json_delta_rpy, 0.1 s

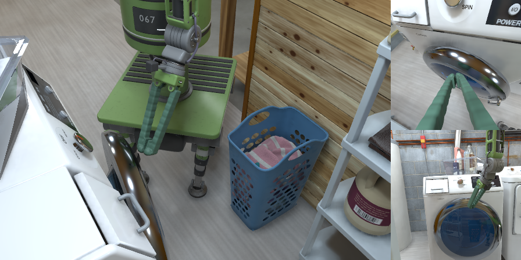R 643 107 774, 57 -20 -80, -33 -94 0, 0. Camera 1317 390 1509, -72 -16 -68, -21 98 0

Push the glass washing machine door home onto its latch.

{"arm": {"position": {"x": 4.1, "y": -8.5, "z": 0.1}, "rotation": {"roll": -0.2, "pitch": 0.0, "yaw": -1.2}}}
